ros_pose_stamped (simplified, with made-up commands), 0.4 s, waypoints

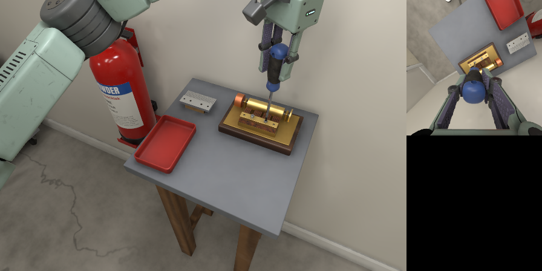R 547 -493 223, 0 0 -100, 81 58 0, 31. Base. Camera 116 -397 547, 62 8 -78, 7 -100 -5
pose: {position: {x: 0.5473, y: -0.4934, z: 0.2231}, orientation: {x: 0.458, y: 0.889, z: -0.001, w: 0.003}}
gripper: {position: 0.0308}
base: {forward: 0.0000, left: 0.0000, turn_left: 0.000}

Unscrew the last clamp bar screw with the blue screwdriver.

pose: {position: {x: 0.5496, y: -0.4937, z: 0.2190}, orientation: {x: -0.002, y: 1.000, z: 0.000, w: -0.002}}
gripper: {position: 0.0215}
